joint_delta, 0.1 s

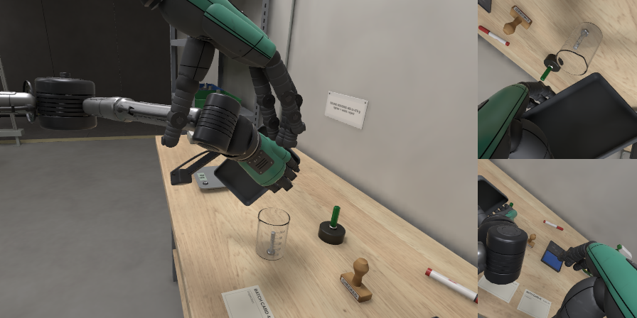R joints 105 19 -71 90 -114 100 -115, 512 6 349, 0 0 -100, 100 0 0, 96, tips 15 -12 123, 21 106 124, 4 106 125, -13 107 122, -28 104 102. L joints 87 28 -82 80 27 -89 -35, 653 224 221, 39 90 -19, -63 41 66, 96, tips -1 11 121, 23 -111 120, 4 -110 122, -13 -109 119, -29 -107 101. Torso joints 323. Camera 426 -265 432, 32 87 -37, 94 -32 6

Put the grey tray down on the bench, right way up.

L507457552394554450533495t502469504i499512503m500510502r501512502l500499499
